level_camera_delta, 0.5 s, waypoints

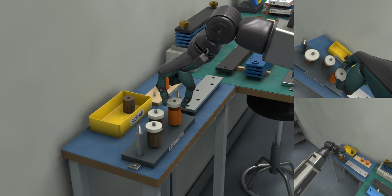R 50 491 945, 0 100 0, -87 0 48, 29, tips 15 24 122, 24 69 123, 6 68 123, -8 29 64, -18 31 57. Base. Camera 575, -2 45 89, 100 4 0

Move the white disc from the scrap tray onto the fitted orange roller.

R500512500500499500503t500499500i500501500m500502500r500501500l501500500 B500500500
